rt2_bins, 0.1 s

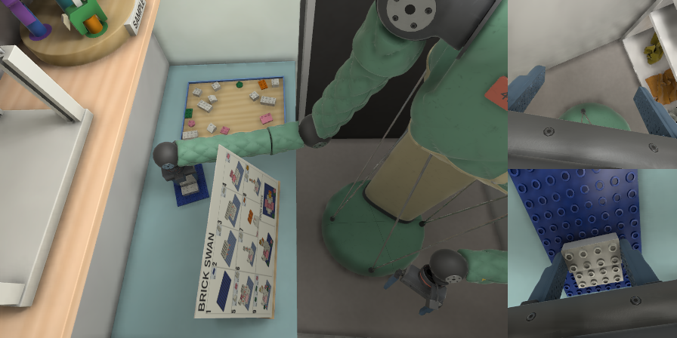R 498 -697 37, 0 0 -100, -81 58 -1, 62. L 362 144 -11, 50 0 -86, 0 -100 0, 110. Base. Camera 595 -147 1049, -26 -33 -91, -62 77 -11

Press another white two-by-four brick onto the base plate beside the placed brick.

0 129 129 127 128 128 128 134 128 128 128 128 128 128 0 128 128 128
